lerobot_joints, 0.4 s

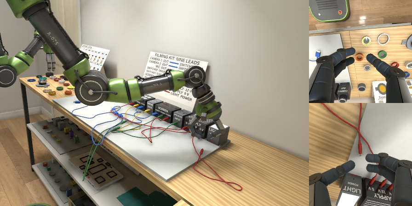R joints 34 27 77 -20 -69 -149, 563 -592 68, 0 0 -100, -44 90 0, 20, tips 0 -19 129, 12 18 130, -12 18 131. L joints 16 -3 138 -38 -109 -137, 372 369 176, 0 1 -100, 18 98 1, 24, tips 0 21 146, 12 -19 147, -12 -20 147. Torso joints 672. Base. Camera -102 -966 447, 68 66 -33, 71 -70 7
{"right_j1.pos": 34.3, "right_j2.pos": 26.8, "right_j3.pos": 77.1, "right_j4.pos": -20.1, "right_j5.pos": -68.9, "right_j6.pos": -148.9, "right_grip.pos": 16, "right_thumb_x.pos": 0.0, "right_thumb_y.pos": -19.1, "right_thumb_z.pos": 129.3, "right_index_x.pos": 11.5, "right_index_y.pos": 17.9, "right_index_z.pos": 130.4, "right_middle_x.pos": -11.5, "right_middle_y.pos": 18.2, "right_middle_z.pos": 130.9, "left_j1.pos": 15.9, "left_j2.pos": -3.4, "left_j3.pos": 137.7, "left_j4.pos": -37.8, "left_j5.pos": -109.1, "left_j6.pos": -136.9, "left_grip.pos": 19, "left_thumb_x.pos": 0.0, "left_thumb_y.pos": 21.4, "left_thumb_z.pos": 145.6, "left_index_x.pos": 11.5, "left_index_y.pos": -19.4, "left_index_z.pos": 146.7, "left_middle_x.pos": -11.5, "left_middle_y.pos": -20.1, "left_middle_z.pos": 146.7, "t1.pos": 672.1, "forward.pos": 0.0, "left.pos": 0.0, "turn_left.pos": 0.0}

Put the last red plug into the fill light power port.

{"right_j1.pos": 35.5, "right_j2.pos": 25.2, "right_j3.pos": 74.9, "right_j4.pos": -19.7, "right_j5.pos": -64.8, "right_j6.pos": -149.2, "right_grip.pos": 16, "right_thumb_x.pos": 0.0, "right_thumb_y.pos": -18.7, "right_thumb_z.pos": 129.0, "right_index_x.pos": 11.5, "right_index_y.pos": 18.0, "right_index_z.pos": 130.3, "right_middle_x.pos": -11.5, "right_middle_y.pos": 18.3, "right_middle_z.pos": 130.8, "left_j1.pos": 15.9, "left_j2.pos": -3.4, "left_j3.pos": 137.7, "left_j4.pos": -37.8, "left_j5.pos": -109.1, "left_j6.pos": -136.9, "left_grip.pos": 19, "left_thumb_x.pos": 0.0, "left_thumb_y.pos": 21.2, "left_thumb_z.pos": 145.6, "left_index_x.pos": 11.5, "left_index_y.pos": -19.3, "left_index_z.pos": 146.1, "left_middle_x.pos": -11.5, "left_middle_y.pos": -20.3, "left_middle_z.pos": 146.9, "t1.pos": 672.1, "forward.pos": -0.1, "left.pos": 0.0, "turn_left.pos": 0.0}
